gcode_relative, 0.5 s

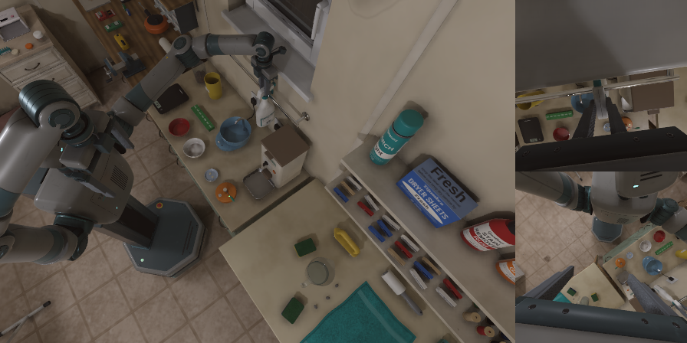R 358 -57 782, 0 0 -100, 0 100 0, 128. L 654 557 417, 3 2 -100, 70 -71 1, 24. Camera 762 -298 1435, -7 40 -91, 99 16 -1

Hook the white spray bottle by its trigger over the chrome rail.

T1 G91 G1 X-0.3 Y-0.4 Z0.1
T2 G91 G1 X-0.6 Y-1.0 Z-22.2 A4.0 B-4.0 C0.1 S0.3
